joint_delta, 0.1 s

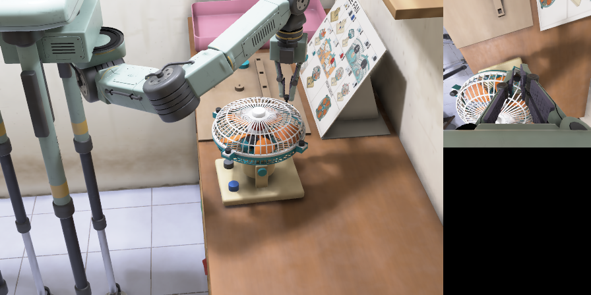R joints 59 107 -70 101 -69 105 -32, 688 -44 205, 0 0 -100, 98 -18 0, 12. Torso joints 609. Base. Camera 578 -1473 1084, -3 81 -59, 100 2 -3

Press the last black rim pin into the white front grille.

R509515478507510473493488
